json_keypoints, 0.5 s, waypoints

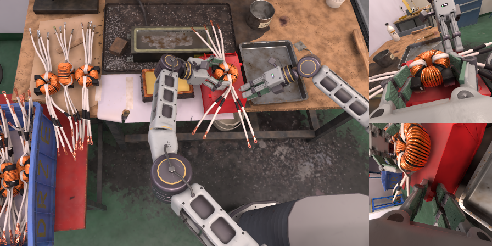R 666 162 257, -6 73 -68, 5 -68 -74, 22. L 732 266 285, 13 -90 -41, -99 -15 0, 88. Camera 195 499 1179, 36 -8 -93, -6 -100 6
{"right": {"points": [673.3, 74.3, 337.8, 665.4, 176.4, 272.0, 667.4, 148.3, 241.3]}, "left": {"points": [715.6, 373.8, 334.6, 678.1, 257.8, 284.8, 785.3, 273.7, 285.1]}}

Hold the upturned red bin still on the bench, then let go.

{"right": {"points": [673.8, 74.2, 334.5, 665.4, 175.6, 267.7, 667.3, 147.8, 237.8]}, "left": {"points": [717.0, 372.6, 333.5, 668.0, 255.4, 283.9, 796.2, 274.1, 282.3]}}
